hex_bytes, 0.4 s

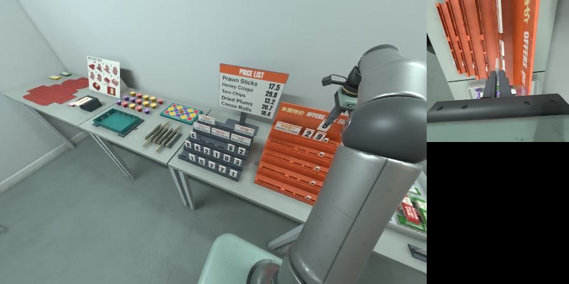R 475 361 462, 3 100 6, 42 -7 91, 5. Base. Camera 684, 0 73 68, 100 0 0

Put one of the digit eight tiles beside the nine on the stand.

49C8929997E07F87FAFFF800800800
